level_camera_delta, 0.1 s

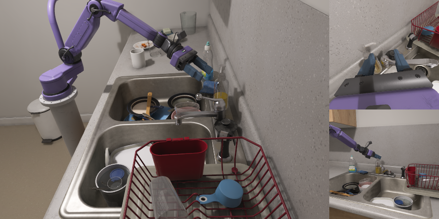R 107 416 803, 70 44 -56, -62 -2 -79, 54. Camera 756, -5 57 82, 100 9 0

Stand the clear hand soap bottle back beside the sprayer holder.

R506500539498496495500
